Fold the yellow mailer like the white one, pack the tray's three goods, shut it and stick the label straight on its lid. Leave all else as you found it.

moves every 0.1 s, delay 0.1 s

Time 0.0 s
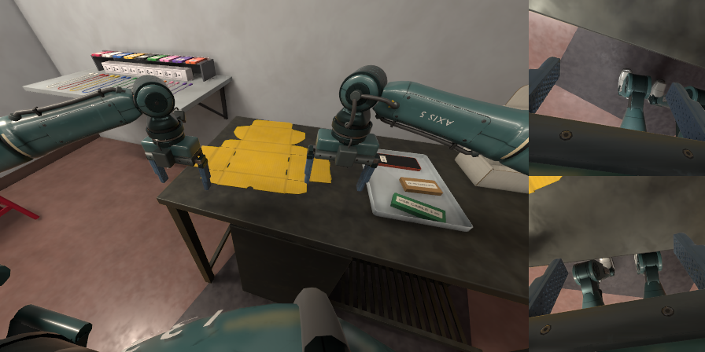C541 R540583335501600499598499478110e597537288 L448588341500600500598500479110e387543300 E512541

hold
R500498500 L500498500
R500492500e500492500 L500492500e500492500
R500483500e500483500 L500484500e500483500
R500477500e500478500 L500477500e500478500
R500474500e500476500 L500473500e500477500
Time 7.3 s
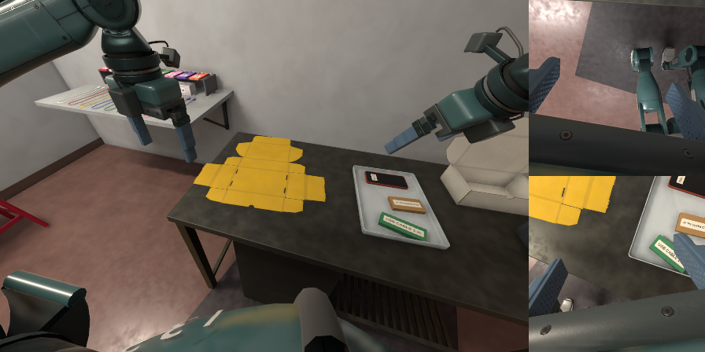C541 R573553332491587548596495526110e626525251 L452555330500600500589500454110e388525299 E512541

R513505463481509499500
R511502466483508499500
R510501469485506499500
R509499473487505499500
R508498477489504499500
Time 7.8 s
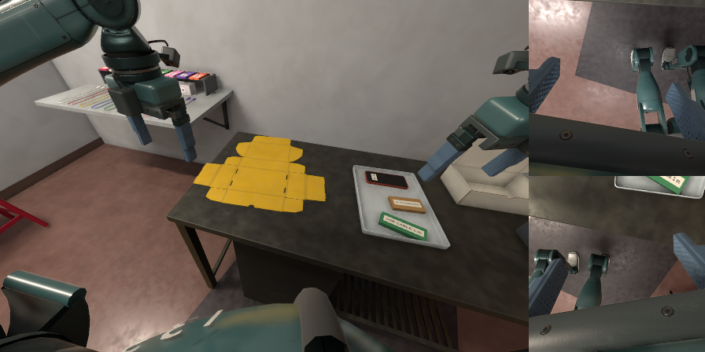C541 R580556312497598517599501511110e627524247 L452555330500600500589500454110e388525299 E512541

R506498481491503498500
R505499485492502498500
R503499489494502499500e501503501
R502499493497501500500
hold
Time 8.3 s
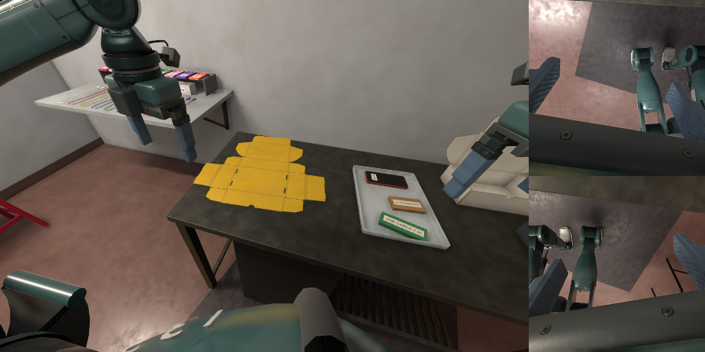C541 R583555301500600501600500504110e628525246 L452555330500600500589500454110e388525299 E512541

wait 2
R500500500
hold
B501502500
B503505499
B507511497
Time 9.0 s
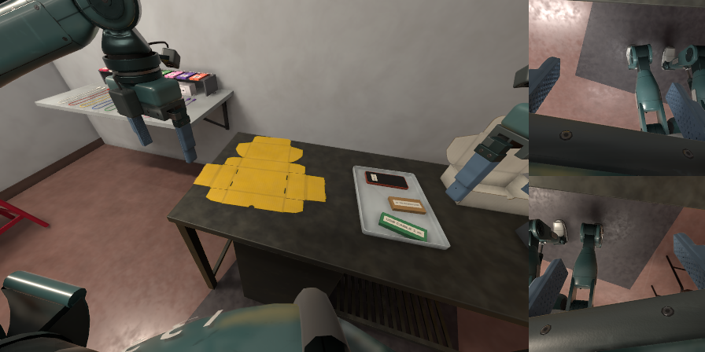C541 R583555301500600500600500505110e628525246 L451555330500600500589500454110e388525299 E512541

B510516496
B513521496
B515526495
B518530494
B519532493
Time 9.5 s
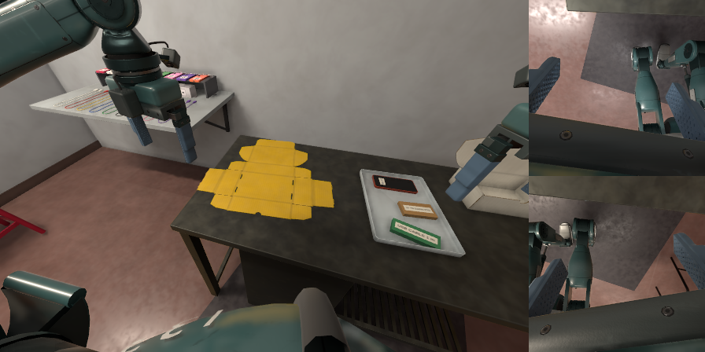C541 R583555301500600501600500505110e629525245 L451555330500600500589500454110e389525298 E512541

B521533493
B521534492
B521535492
B521535492
B521534493
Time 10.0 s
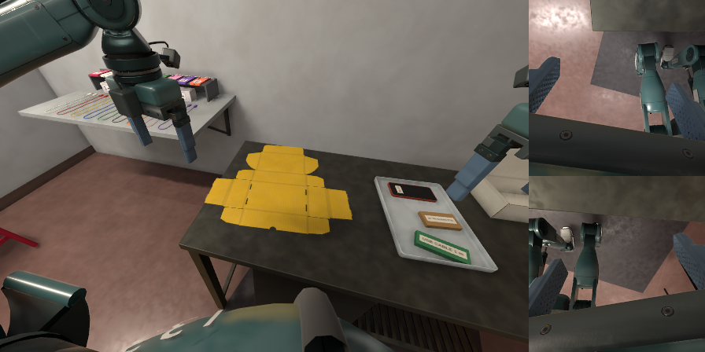C541 R583555301500600500600500505110e630525244 L452555330500600500589500454110e390525298 E512541

B519531494
B517528494
B515524494
B512520495
B509516497
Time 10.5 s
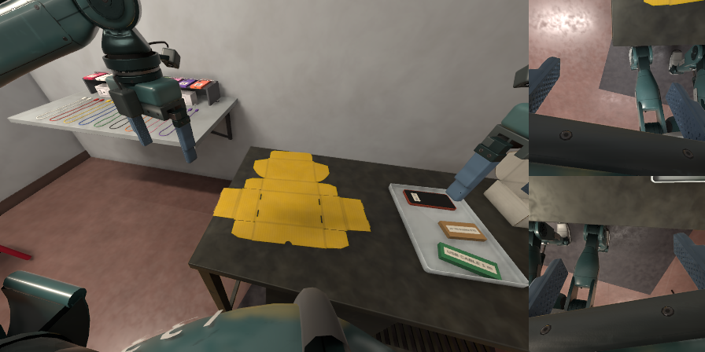C542 R583555301500600500600500505110e628525245 L452555330500600500589500454110e388525299 E512542

B506510498
B503505499
hold
hold
hold
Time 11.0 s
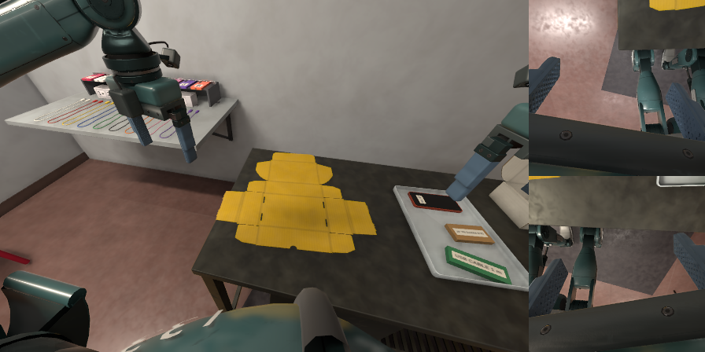C541 R583555301500600500600500505110e628525246 L451555330500600500589500454110e388525299 E512541

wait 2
E490507
E470520
E451531
E450532
E466522
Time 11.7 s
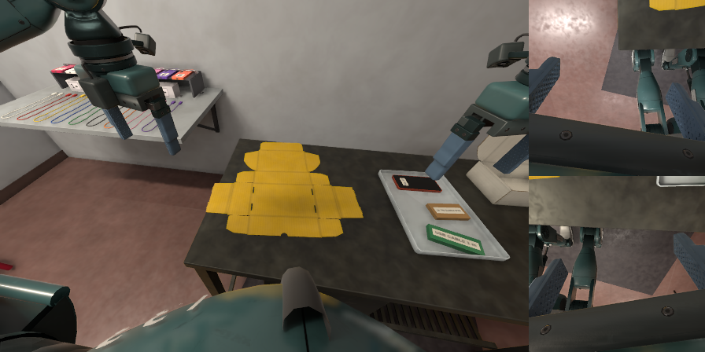C545 R576554310500600500599500515110e626524259 L442554326500600500593500463110e382524289 E507545

hold
hold
hold
hold
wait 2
R495524508500501500460 L505524504500497500460
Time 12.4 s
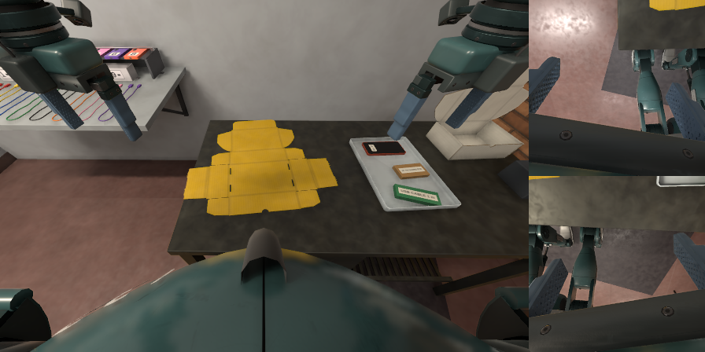C550 R566552319500600500596500526110e621522275 L431552319500600500597500475110e376522275 E500550

R489548516500503500460 L510548509500493500460
R487557520500504500460 L512557512500492500460
R488555519500504500460 L513555511500492500460
R488555518500503500460e492515515 L513555509501492500460e505514510
R488555518500503500460e491515515 L512555510501492500460
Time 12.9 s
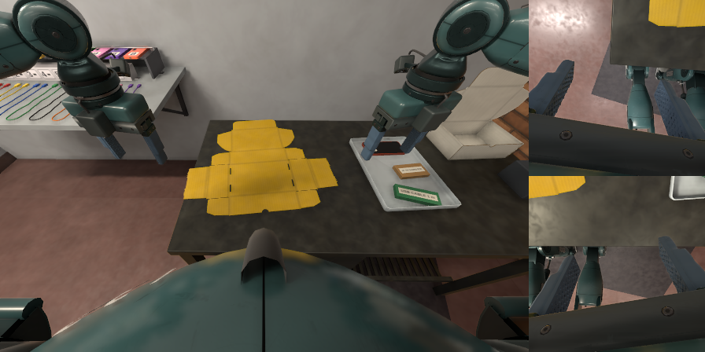C550 R560578328500600500598500521073e618531283 L436578324499600499599501487075e378531280 E500550

R488555519501503500460e487518518 L512555510500492499460
R488555519501504500460e487520518 L512555510500492499460
R488555518500504500460 L512555510501492500460
R488555518500503500460 L512555510501493500460
R488556519501503500467 L512555510500492500465
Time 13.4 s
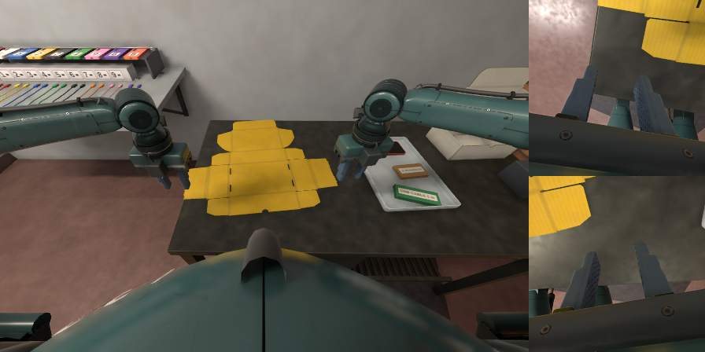C550 R554606337500600499599500515033e612540291 L442606329500600500600500501034e382540287 E500550

R488552518501504500500e479521516 L512551510501492499500
R493531511 L507531506
R498509504 L502509502500499500500
L500499500
L500499500
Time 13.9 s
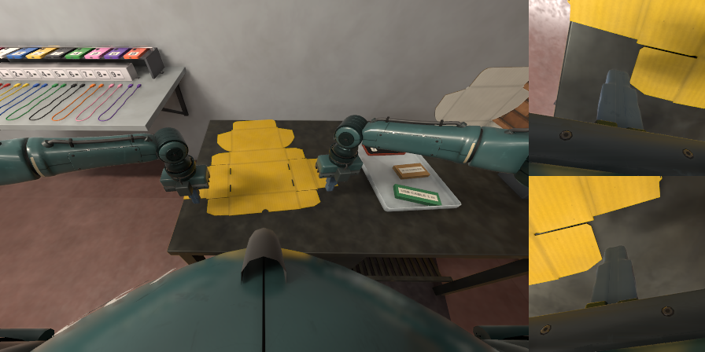C550 R550626344500600500599500511000e604549297 L447627333500600500599500511000e388549292 E500550

hold
hold
R500499500
hold
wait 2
R500511501 L499511501
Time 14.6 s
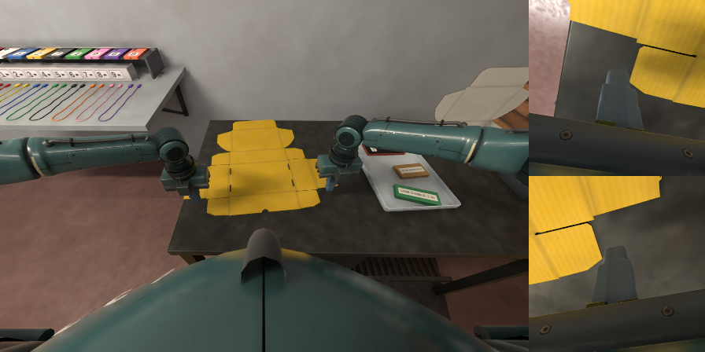C550 R550626344500600500599500511000e604549297 L447626333500600500599500511000e388549292 E500550

R499522501 L498522501
R498522500 L499521500
R498515500 L500513500
R499511500 L501510500
R498510499 L501509500
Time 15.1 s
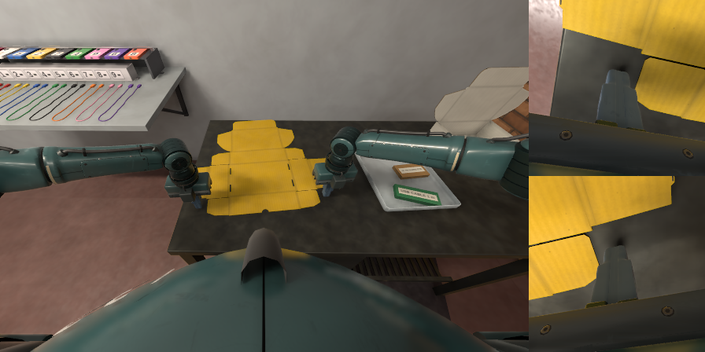C550 R549635344500600500599500511000e602553298 L446635333500600500599500511000e390553293 E500550

L501506500
R500501500
R500501500
hold
L500501500
L500502500
L500503500
L500504500
hold
hold
R500503500
R500504500
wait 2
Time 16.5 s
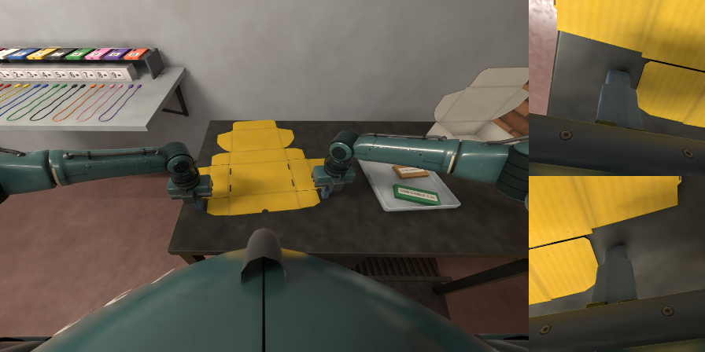C550 R549637344500600500599500511000e601554298 L447637333500600500599500511000e390554293 E500550

R496503500 L503503501
R492503499 L506503501
R488502499 L509503501e506498506
R488501496 L511502501500500499500e505498505
R493501483500501501500 L511502497500501499500
R498501469500503501500e513497491 L508502492500502499500
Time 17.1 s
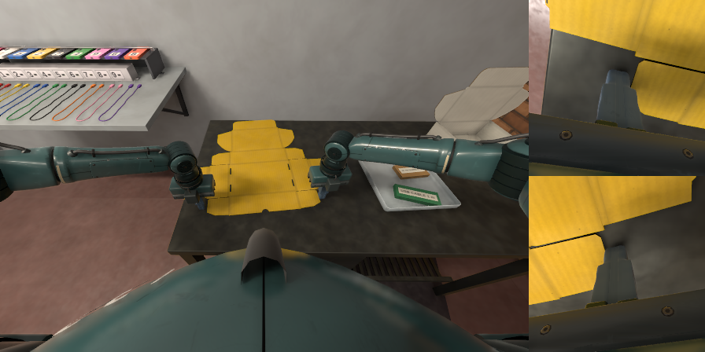C550 R545637343501600500599499510000e599555299 L449636333499600500599501511000e392553295 E500550

R499501459499505501500 L508502480500504499500
R498501456499505501500 L507502470500506499500
R498501456499505501500 L506502465499507498500
R497501458499504501500 L506502468499507498500
R497501473499502502500 L505502479499505499500
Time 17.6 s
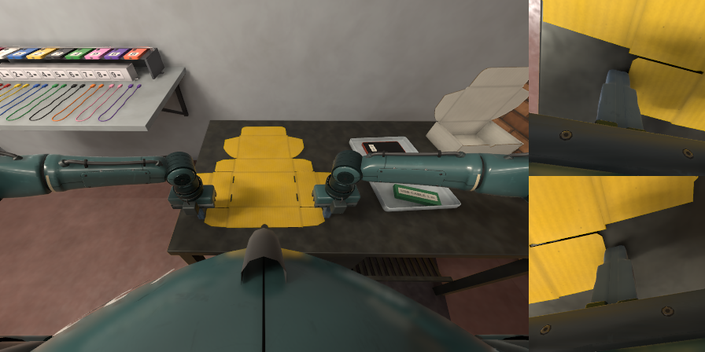C550 R546637323501600501600499501000e608554292 L450637323499600501600501504000e389554292 E500550

R496501489499501502500 L505502490
R496501498
hold
hold
R495501500 L505502498
L506502499
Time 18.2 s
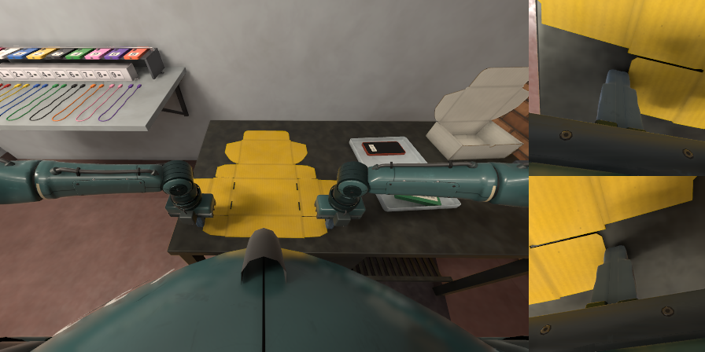C550 R546637317501600500600499499000e610555290 L450637319498600501600502500000e388554291 E500550

R494501501 L506502500
R493501502 L507502501499501498500
hold
hold
R493499502 L507500501
R493497502 L507497501
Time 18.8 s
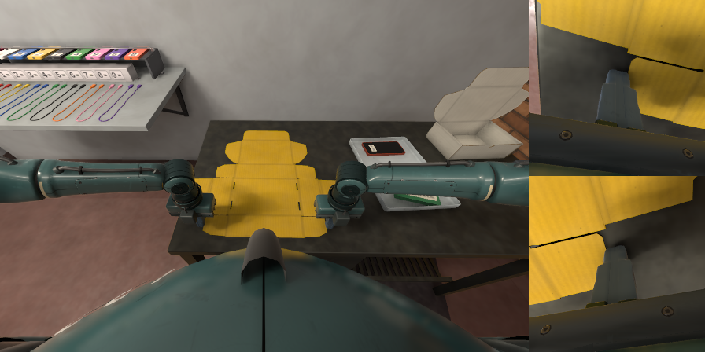C550 R546637317502600500600498499000e610555290 L451637319498600500600502499000e388554291 E500550

R493494501500500504500 L507494501500500495500
R493491500500500507500 L508491500500501493500
R491489500501499511500 L509490500500501489500
R489488501501499515500e513494487 L511489500500500485500
R487487500500500517500e513494486 L514487499500500483500
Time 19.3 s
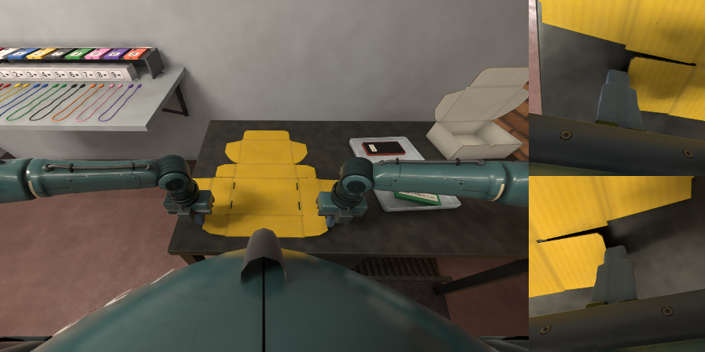C550 R546634317496600500600504499000e612553288 L451634319505600500600495499000e385553288 E500550

R483487500500500518500 L517486499500501482500
R479489500500499517500 L521489499500501483500
R474491500500499515500 L526492499500501485500
R472495501500500511500 L529496499499501489500e505503506
R474494501501500507500 L526494500500500493500
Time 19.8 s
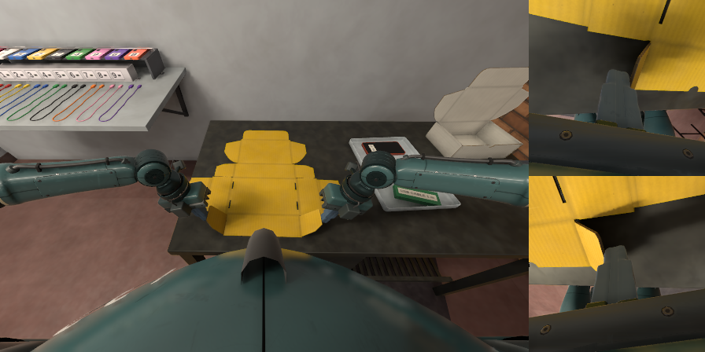C550 R539627317469595500595531499000e618552282 L458627319532595500595468499000e380552282 E500550

R471497500500500504500 L528496500
R469502501 L531501500
R470509501 L530509500
R474515501 L526515499
R479520500e482510514 L521519499
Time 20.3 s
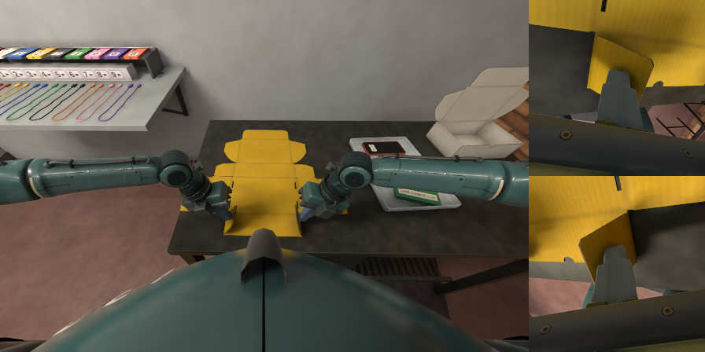C550 R523627318462593500593538499000e610556289 L474627319537593500593463499000e388556290 E500550

R485521500 L515520500
R492513500 L508513500
R499501500501500499500 L501502500
R507483500500500496500 L494484500500500504500e497486503
R516464500500500492500 L485465500500500509500e495475504
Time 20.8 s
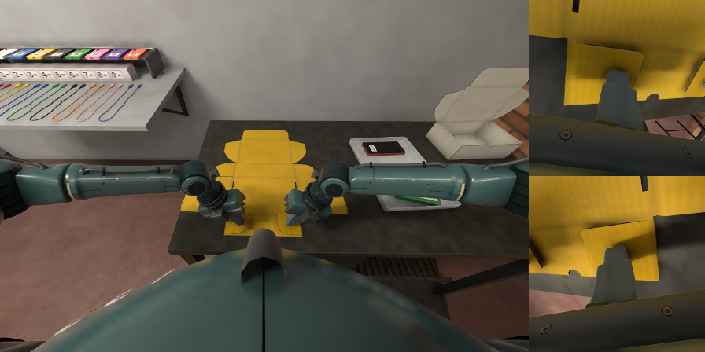C550 R516634318463593501593537499000e604560294 L481634319537593500593463499000e394560294 E500550

R523457500500500487500 L477458500500500514500e495470504
R527461500499500483500 L472462500500500517500e498469505
R534471501499500481500 L466471502500500519500
R538481504500500481500 L462481506500500518500
R532497520500500487500 L468496521500500512500
